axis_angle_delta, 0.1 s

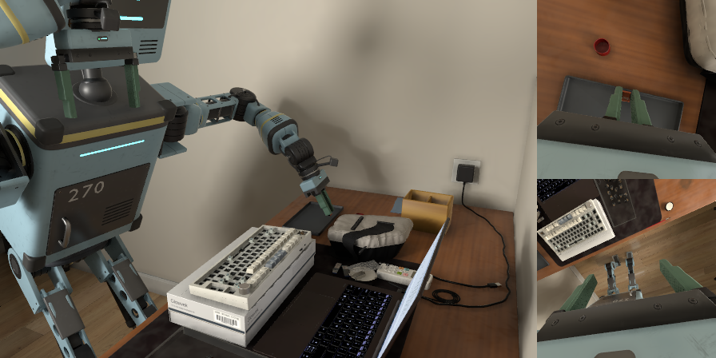R 400 -149 1216, 1 0 -100, 0 -100 0, 110. L 430 565 791, 45 13 -88, 20 -98 -4, 16. Base. Camera 1073 -561 1319, -59 75 -31, 79 61 -2

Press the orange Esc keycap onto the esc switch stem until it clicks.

right position: 0.0 0.0 0.0
left position: 0.8 -2.2 2.7; rotation: 0.32 0.40 -0.86 17.5; gripper: 1.5
base: 0.0 0.0 0.0
